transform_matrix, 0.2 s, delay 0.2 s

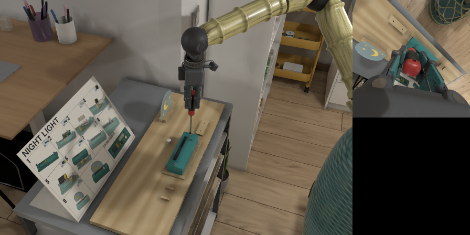R 667 -20 236, 1 1 -100, -58 81 1, 31. Camera 174 845 1026, 41 -63 -66, -84 -54 0
matrix: -0.812 -0.584 0.006 0.667 -0.584 0.812 0.013 -0.020 -0.013 0.007 -1.000 0.236; gripper: 0.031

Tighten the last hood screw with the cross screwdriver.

matrix: -0.954 0.299 0.008 0.665 0.299 0.954 0.010 -0.021 -0.005 0.012 -1.000 0.232; gripper: 0.000
